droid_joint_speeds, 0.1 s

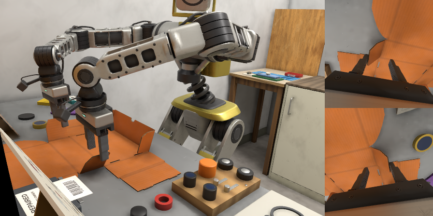R joints 85 29 -92 78 -86 86 52, 496 -133 62, -12 6 -99, -7 -100 -6, 59. L joints 100 20 -120 71 -64 72 39, 513 121 62, -12 -5 -99, -5 -100 6, 58. Torso joints 331. Base. Camera 850 695 391, -67 -68 -30, -73 69 5

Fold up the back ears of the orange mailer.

[-0.07, -0.57, 0.05, -1.02, 0.40, 0.47, -0.44, 0.47, -0.33, -0.59, 0.13, -1.17, 0.41, 0.80, -0.48, 0.47, 0.001, 0.000, 0.000, 0.00]
